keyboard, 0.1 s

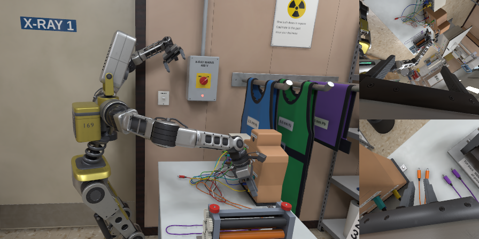R 315 472 817, 45 88 -11, -33 5 -94, 22. L -23 -7 1373, 28 62 -73, 73 -64 -26, 110. Base. Camera 1385, 1 23 97, 100 -4 0

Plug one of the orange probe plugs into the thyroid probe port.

R> d2 f13 s4 e1
